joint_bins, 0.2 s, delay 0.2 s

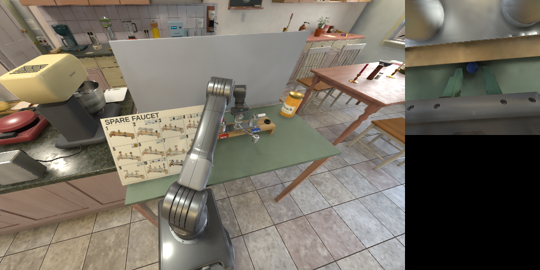R joints 33 70 39 -10 87 -31, 558 -444 30, -31 0 -95, 0 100 0, 35. Torso joints 540. Base. Head -14 46. Camera -89 -22 662, 68 -16 -72, -24 -97 0

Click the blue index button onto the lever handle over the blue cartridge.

128 128 129 128 127 128 80 128 128 128 128 128 128
